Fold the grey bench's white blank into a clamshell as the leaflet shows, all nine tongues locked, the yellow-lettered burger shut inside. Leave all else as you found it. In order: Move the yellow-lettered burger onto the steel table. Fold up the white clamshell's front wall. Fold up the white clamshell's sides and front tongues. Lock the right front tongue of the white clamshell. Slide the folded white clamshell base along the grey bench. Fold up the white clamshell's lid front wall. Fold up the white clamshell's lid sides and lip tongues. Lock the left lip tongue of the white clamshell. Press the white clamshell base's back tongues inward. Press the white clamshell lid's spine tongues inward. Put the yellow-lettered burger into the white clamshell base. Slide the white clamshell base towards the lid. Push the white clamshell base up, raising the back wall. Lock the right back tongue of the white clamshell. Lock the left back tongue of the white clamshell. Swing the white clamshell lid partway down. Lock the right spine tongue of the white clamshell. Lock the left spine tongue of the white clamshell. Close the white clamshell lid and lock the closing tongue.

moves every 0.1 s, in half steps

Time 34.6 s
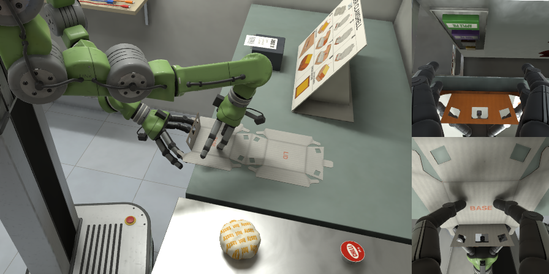C543 R513687452468594508476500403042t519470647i518528647m482599632r482401632e463614420 L494698456583551479524500597126t518574647i518426646m482426646r482574646e399635524

L512458497503500514500
L510458497504500517500
R496514496 L511460495504500517500t500499500r500501500
L507474495503500512500
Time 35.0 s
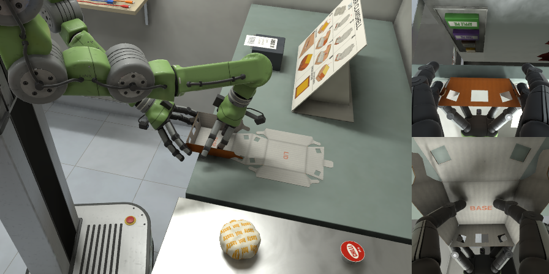C543 R514687452468594508477500403042t519470647i518528647m482599632r482401632e463614420 L496691456578560481524500597126t518574646i518426646m482426646r482574646e398632523

Lm500500501
Lr500499501
hold
Rm500495504r500505504 Lm500502501
Rm500490507r500510507 Lr500498501
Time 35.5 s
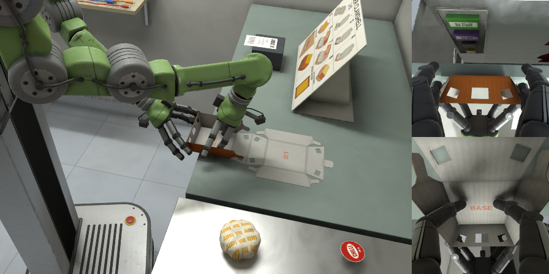C543 R514687452468594508477500403042t519470647i518528647m482598633r482402633e463614420 L496690456576562481524500597126t518574646i518426646m482424646r482576646e398631522

Rm500490507r500510507 Lm500503501r500497501
Rm500490506r500510506
Rm500490506r500510506 Lm500503501
Rm500490505r500510505 Lr500497501
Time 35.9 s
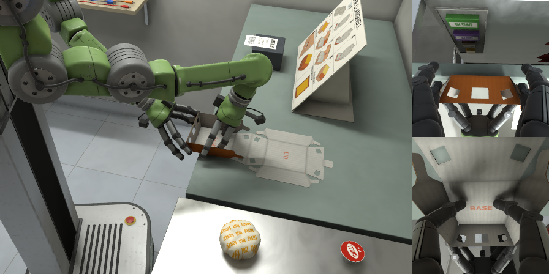C543 R514687452468594508477500403042t519470647i518528647m482585641r482415641e463614420 L496690456576562481524500597126t518574646i518426646m482425646r482575646e398631522

Rm500489505r500511505 Lm500503501
Rm500489505r500511505
Rm500489504r500511504
Rm500489504r500511504
Ri500502501 L502500498
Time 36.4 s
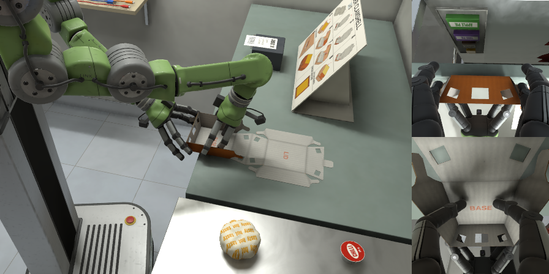C543 R514687452467594508477500403041t519471647i518528647m482578644r482425646e463614420 L496690456576562481524500597126t518574646i518426646m482426647r482575646e398631522

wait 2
L492500501502500504500r500497502
L482500502501500506500
L473498505501500506500
L472494503m500499500r500499500
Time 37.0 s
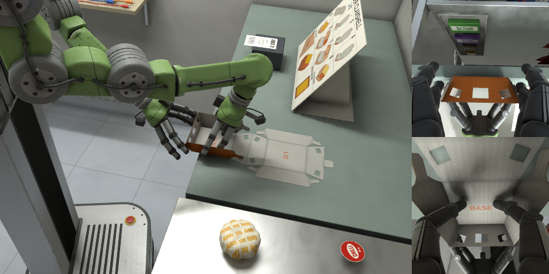C543 R514687452467594508477500403041t519471647i518528647m482578644r482425646e463614420 L493690456575564481524500597126t518574646i518426646m482428647r482573648e397630524

L477492492r500501499
L486492478
L493496471r500502499
L499498472
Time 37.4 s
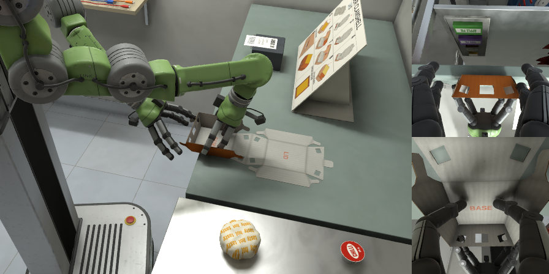C543 R514687452467594508477500403041t519471647i518528647m482578644r482425646e463614420 L489689454574564482524500597126t518574646i518426646m482426647r482574647e399630526

L504498476
L508498485
L509500493
L508502497
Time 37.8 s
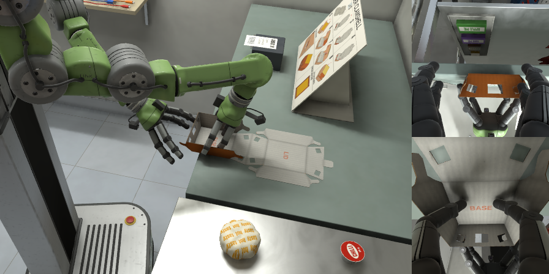C543 R514687452467594508477500403041t519471647i518528647m482578644r482425646e463614420 L490688450574564482524500597126t518574646i518426646m482426647r482575646e401631524

L506500497
L506500497r500498500
hold
L502500498r500497501
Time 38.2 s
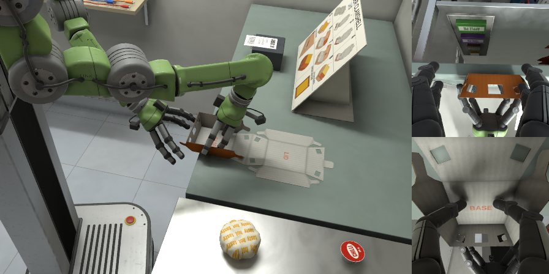C543 R514687452468594508476500403041t519471647i518528647m482578644r482424646e464614420 L490688450574564482523500597126t518574646i518426646m482426647r482576645e402631523

L492500501
L485500505r500496502
L488506515r500499501
L498508524r500501500
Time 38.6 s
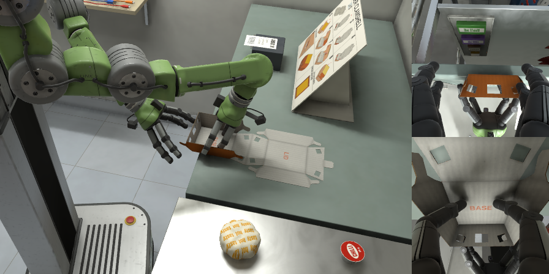C543 R514687452467594508476500403041t519471647i518528647m482578644r482425646e463614420 L488689452574564482524500597126t518574646i518426646m482426647r482573647e401630525

L507506529
L513502531
L511498533
L505496531e473500507
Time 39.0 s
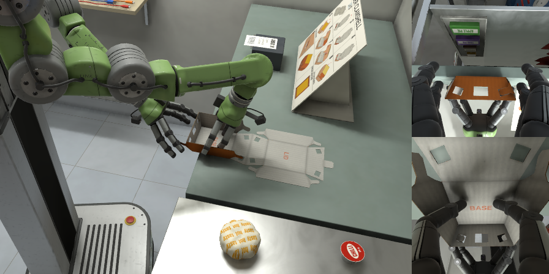C543 R514687452467594508476500403041t519471647i518528647m482578644r482424646e463614420 L490689458574564481524500597126t518574646i518426646m482426647r482574647e396629526

Re498508500 L505496529e474508503
L511496525
L514496518
L513498509m500501500
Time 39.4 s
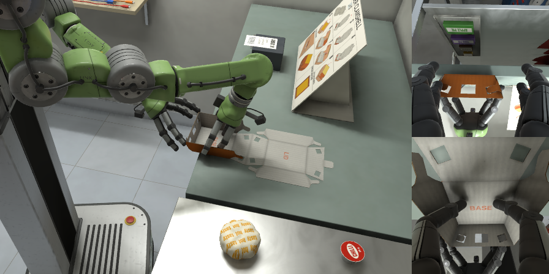C543 R514687452467594508476500403041t519471647i518528647m482578644r482424646e463615420 L492689463574564481524500597126t518574646i518426646m482425647r482574647e391630526

L510500503
L508500499
L508500497m500502500
hold
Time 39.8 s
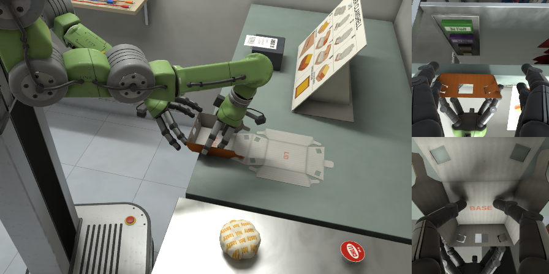C543 R514687452468594508476500403041t519471647i518528647m482578644r482425646e463615420 L493689464574564481525500597126t518574646i518426646m482424646r482574647e391630525

Lm500503501
L502500498
L494500501m500504502
L484500500
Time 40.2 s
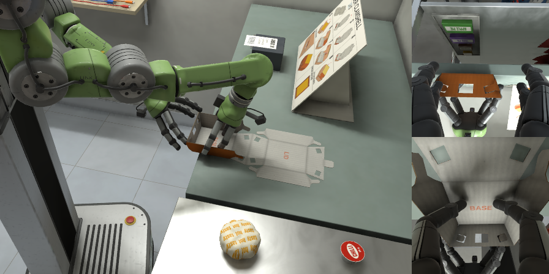C543 R514687452467594508477500403041t519471647i518528647m482578644r482425646e463614420 L493689464574564481524500597126t518574646i518426646m482427647r482574647e391630525

L471500493m500501501
L464500480m500499500
L469502473
L477504473
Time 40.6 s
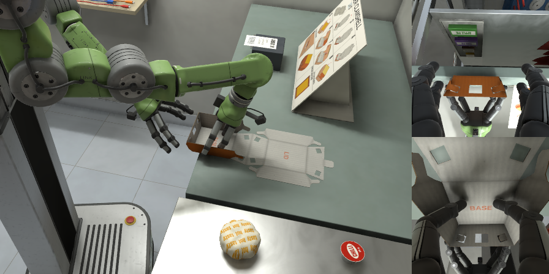C543 R514687452468594508477500403041t519471647i518528647m482578644r482425646e463615420 L486689460574564482524500597126t518574646i518426646m482427647r482574647e393629530

L488502483
L495502491
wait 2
L500500500
hold
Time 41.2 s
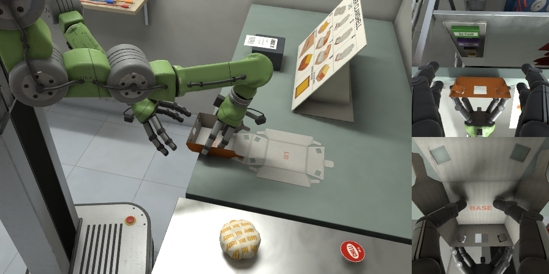C543 R514687452468594508477500403041t519471647i518528647m482578644r482425646e463615420 L485689459574564482524500597126t518574646i518426646m482426647r482574647e396629531

R494508497 L492508501500500498500t500494501i500507501m500505500r500495500
R494498497 L479522504500500496500t500488501i500512501m500511500r500489500
R497494506498510498500 L471546507499500490500t500488500i500512500m500511500r500489500
R504492521497526490500 L471570507496498479500t500492499i500510499m500510499r500490499
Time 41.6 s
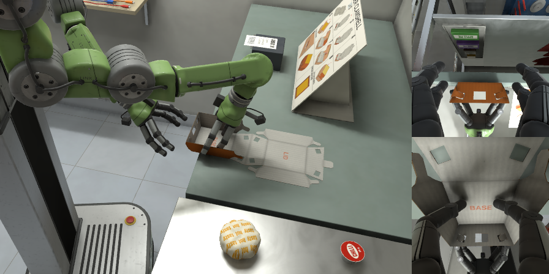C543 R514686452468594508474500403042t519471647i518529647m482577644r482425646e463615420 L482694460576562482524499597109t518563647i518437647m482437647r482564647e397630534

R510490537494542483500 L476572503494500477500t500495499i500510499m500510499r500490499
R519492548488556477500 L484552500494502481500t500496500i500511500m500510500r500489500
R527494553485564474500 L490530499495500489500t500495500i500512500m500512500r500488500
R533496550482568476500 Lt500493500i500513500m500512500r500487500
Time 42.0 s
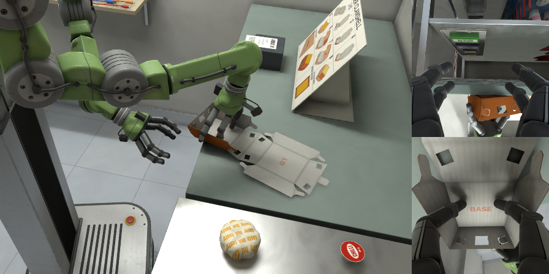C543 R518685462486599509440499420043t519471647i518530648m482577644r482425646e458619422 L478705460584550479524500597090t518556647i518450647m482449647r482551647e404635536

R540494544482570480500e511496533 L498502500t500492500i500512500m500511500r500488500
R546496539484572484500 L500500500500500500500t500491500i500512500m500512500r500488500
R553496534489574489500 Lt500491500i500512500m500512500r500488500
R558498526494576495500 Lt500491500i500512500m500512500r500488500
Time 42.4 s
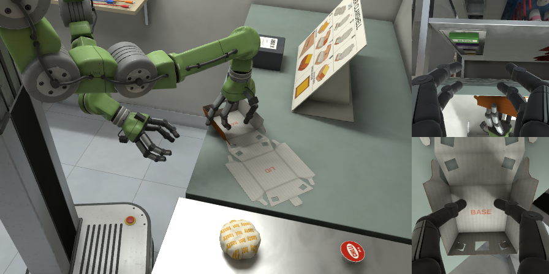C543 R527685469498600501411499454043t519471647i518530648m482577645r482426646e464617430 L478706460584550479523500597068t518547647i518463647m482461647r482538647e404635535

R558498518500576498500 Lt500491500i500510500m500512500r500489500
R560498506500576498500 Lt500489500i500505500m500505500r500495500
R561498496500576498500 Lt500488500i500504500m500505500r500496500
R562498488500576498500 Li500501500m500501500r500499500
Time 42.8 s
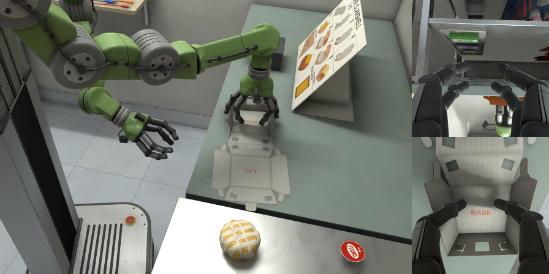C543 R542684472499600499401500515043t519471647i518530648m482577645r482426646e476612435 L479706460584550479523500597043t518532647i518474647m482473647r482527647e404635535

R557498478502576498500 Lt500495498i500511497m500512497r500488497
R554498467502576498500 Lt500498500i500501500m500501500r500499500
R548498461500576498500 Lt500496499i500504499m500504499r500496499
R545498452500576498500 Lt500490498i500510497m500510497r500490497
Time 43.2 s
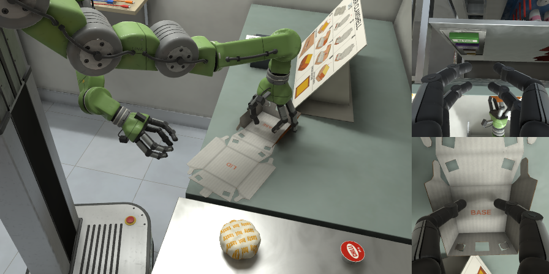C543 R554684467500600500424500565043t519471647i518530648m482577645r482426646e485607434 L479706460584550479524501597032t518527646i518478646m482478646r482522646e404635536

R536498447500576500500 Lt500501501i500497501m500498501r500502501
R528498441500574500500e523486474 Lt500502502m500494502r500506502
R521498436500574498500e512490485 Lt500503501m500492502e500504502
R511498433500576498500e500516466
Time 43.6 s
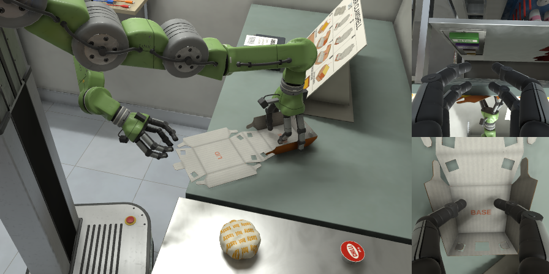C543 R561684455500600500469500595043t519471647i518530648m482577645r482426646e490604429 L479706460584550479524500597033t518525647i518477646m482476647r482524647e404635536

R501500434500572500500e490534465 Le498504502
R494500439500566500500 Li500499500
R493500453500552500500
R491502469500532500500
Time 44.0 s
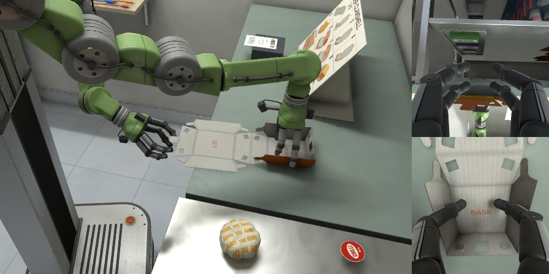C543 R560685443500600500516500599043t519471647i518530648m482577645r482426646e487611422 L479706460584550479524500597033t518525646i518475647m482475647r482525647e404635536

R494500483498516500500
R495500493498506500500
R498500498
hold
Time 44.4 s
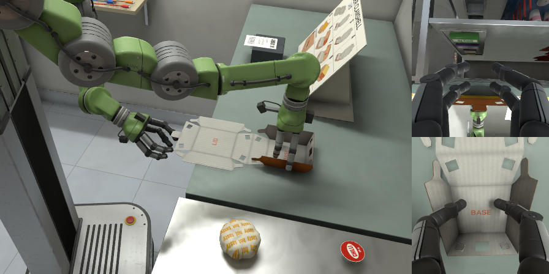C543 R560685440500600500523500597043t519471647i518530648m482577645r482426646e485612421 L479706460584550479524500597034t518525646i518475647m482475647r482525647e404635536

hold
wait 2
L496500500
hold
L496500500
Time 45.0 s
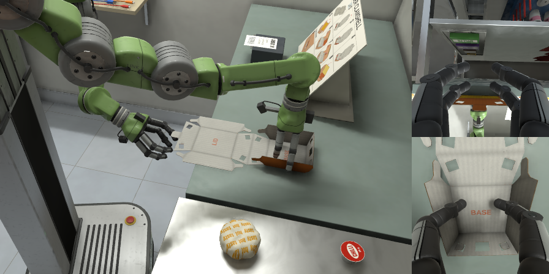C543 R560685440500600500523500597043t519471647i518530648m482577645r482426646e486612421 L478706460584550479524501597034t518525646i518475647m482475647r482525647e404635536

hold
hold
Rm500506497r500494497
Rm500510495r500489495
Rm500510495
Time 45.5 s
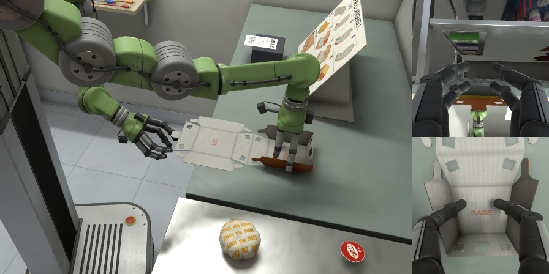C543 R560685440500600500523500597043t519471647i518530648m482583641r482419643e486612421 L478706460584550479524500597034t518525646i518475647m482475647r482525647e404635536

Rm500510494r500490494
Rm500510494r500490494
Rr500490494
Rr500492495
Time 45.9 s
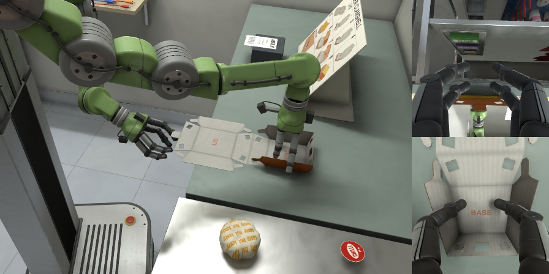C543 R560685440500600500523500597043t519471647i518530648m482593636r482409637e486612421 L478706460584550479524500597034t518525646i518475647m482475647r482525647e404635536

Rm500504498r500494496
Rm500503498r500495496
Rm500504497r500496497
Rm500502498
hold
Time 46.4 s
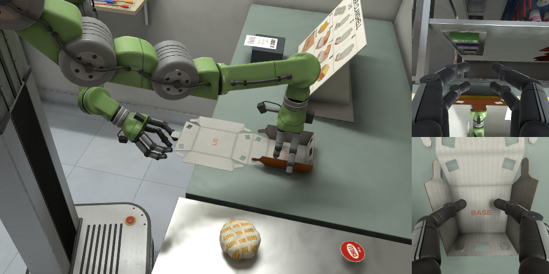C543 R560685440500600500523500597043t519471647i518530648m482598632r482401632e486612421 L478706460584550479524500597034t518525646i518475647m482475647r482525647e404635536

R498494498 L500498500
R498480498 L515494495
R496462500500498500500 L529490493
R487448505500480500500 L531490491
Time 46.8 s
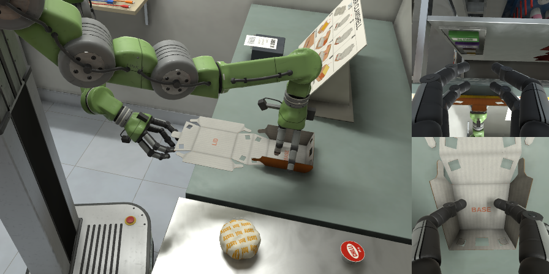C543 R560681440500600500523500597043t519471647i518530648m482599632r482401632e485612421 L481705460584550479523501597034t518525646i518475647m482475647r482525647e402636534

R479446510500456502500 L525492493
R468460517500434502500 L515494495
R462478520500420500500 L504496498
R456490521500414500500
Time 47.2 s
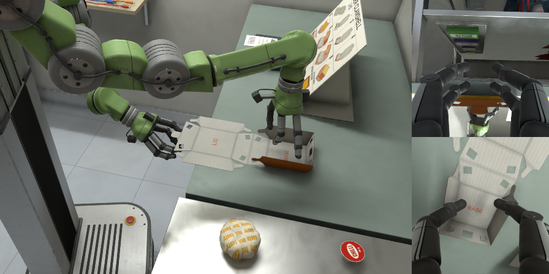C543 R554673444500600500480500598043t519471647i518530648m482599632r482401632e480612422 L485704459584550479524500597034t518525646i518475647m482475647r482525647e400636531

R456492520500412502500
R454496517500412502500
R452498517500412500500
R450502515500412500500
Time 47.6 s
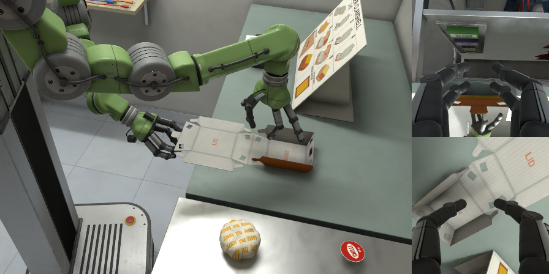C543 R546672447500600500431500572043t519471647i518530648m482599632r482401632e472615422 L485704459584550479524500597034t518525646i518475647m482475647r482525647e400636531

R450504513500412502500
R450508513502412502500
R451510511504412500500
R451512507506412501500
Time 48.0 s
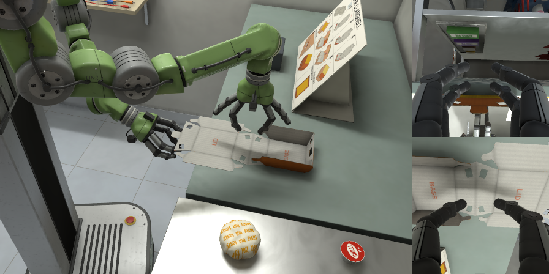C543 R535673451500600501400500508043t519471647i518530648m482599632r482401632e464617421 L485704459584550479524500597034t518525646i518475647m482475647r482525647e400636531

R449516505508412503500
R449518503512414505500
R452520501513414507500
R456520499515414512500
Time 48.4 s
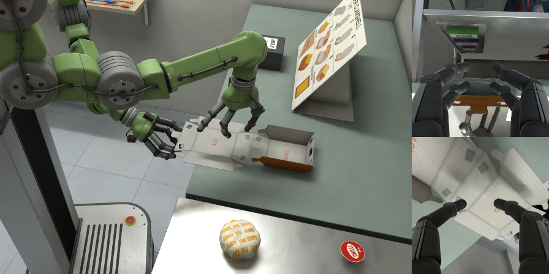C543 R525677452494600507415499447043t519471647i518530648m482599632r482401632e457618419 L485704459584550479524500597034t518525646i518475647m482475647r482525647e400636531

R460522498514416518500
R464524498516420522500
R468524497516426524500
R474518497512442519500
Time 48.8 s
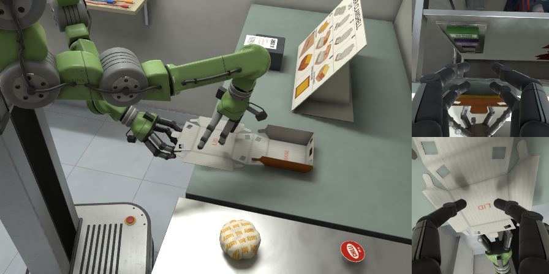C543 R516682452475596510459498409043t519471647i518530648m482599632r482401632e460615419 L485704459584550479524500597034t518525646i518475647m482475647r482525647e400636531

R480514498509460513500
R488514499505480507500
R494518499
R498516498
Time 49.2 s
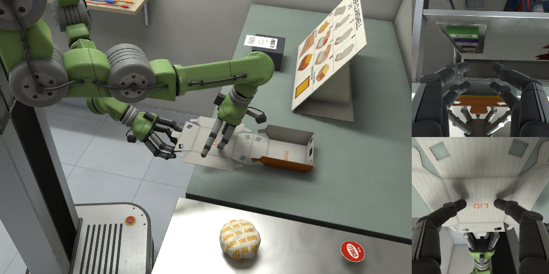C543 R514686452467594508476500403043t519471647i518530648m482599632r482401632e463614420 L485704459584550479524500597034t518525646i518475647m482475647r482525647e400636531

R498512498500500500500
hold
hold
hold
hold
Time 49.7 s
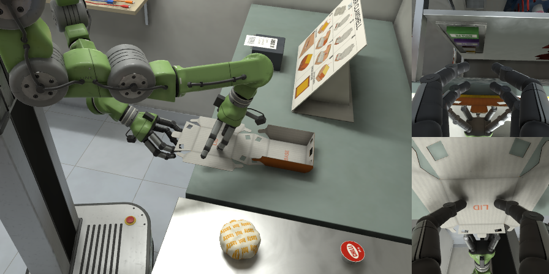C543 R514687452467594508476500403043t519471647i518530647m482599632r482401632e463615420 L485704459584550479524500597034t518525646i518475647m482475647r482525647e400636531

hold
L502498498
hold
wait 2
R498510498 L515490495
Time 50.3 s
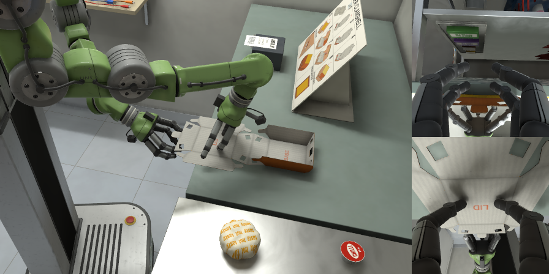C543 R514687452467594508476500403043t519471647i518530647m482599632r482401632e463615420 L485703459584550479524500597034t518525646i518475647m482475647r482525647e400636531

R498514498 L527480491
L519476494
L500474498
L494460501502500504500
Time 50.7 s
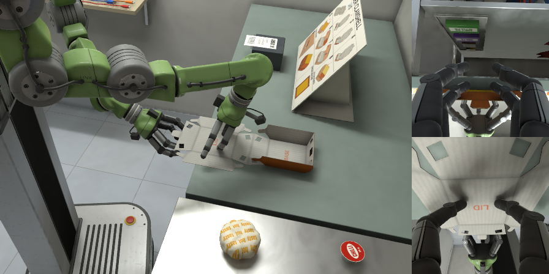C543 R514687452468594508476500403043t519471647i518530647m482599632r482401632e464615420 L488699458584550479524500597034t518525646i518475647m482475647r482525647e398635530

L498446500503500508500
L510444497504500517500
L523452494505498525500
R498514496 L535460492507498531500
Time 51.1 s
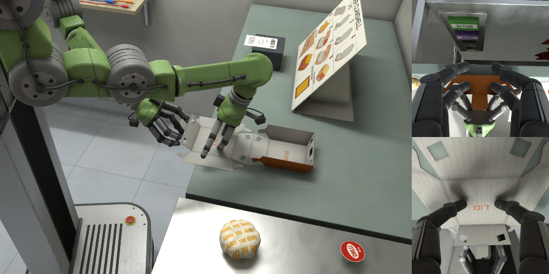C543 R514687452468594508476500403043t519472646i518531647m482599632r482401632e464615420 L489689458578560481523500597034t518525646i518475647m482475647r482525647e396632529

L541468488508500535500
L544482486508502537500
L543492488508502539500m500499500
L535498490508500539500
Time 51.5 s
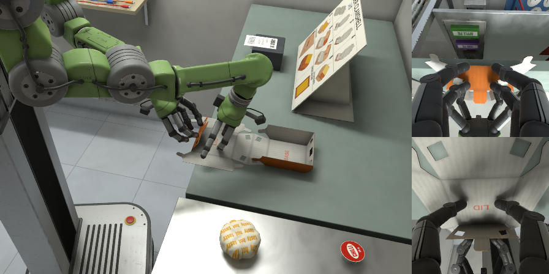C543 R514687452468594508476500403043t519471646i518530647m482599632r482401632e464615420 L497685456560579485523500597034t518525646i518475647m482475647r482525647e402631515

L527500493508500535500
L519504494506500523500
L517508496
Lr500500499
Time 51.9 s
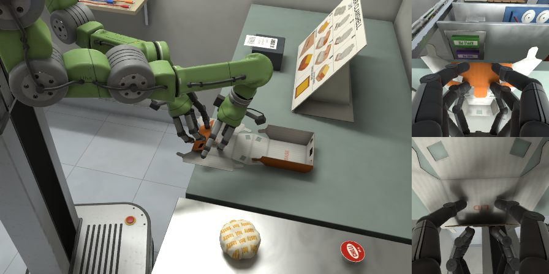C543 R514687452468594508476500403043t519471646i518530647m482599632r482401632e463615420 L501685454546588489523500597034t518525646i518475647m482474647r482525647e411631507

L502504500m500501500
L486498503500500496500
L471498507499500492500
L455506511496500479500
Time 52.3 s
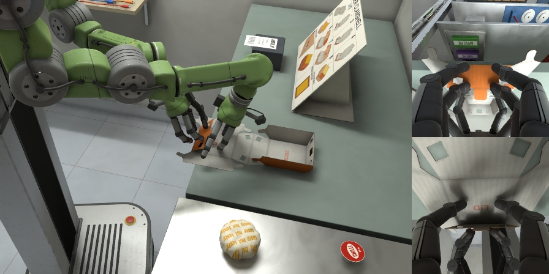C543 R514687452467594508476500403043t519471646i518530647m482599632r482401632e464615420 L499685455548587489523500597034t518525646i518475647m482475647r482525646e408631509

L446518513493500469500r500500501
L442532512492500463500
L451538511492500465500
L469526507494502477500
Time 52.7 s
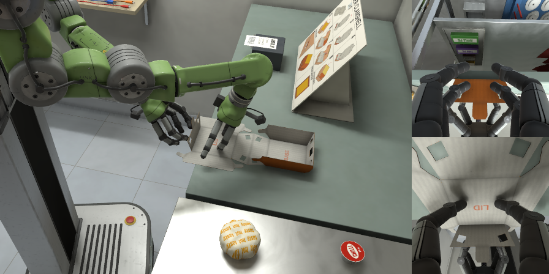C543 R514687452468594508476500403043t519471646i518530647m482599632r482401632e464615420 L488690458567572485523499597034t518525646i518475647m482475647r482525647e397631524

L490510501
hold
L502502498500500500500
hold
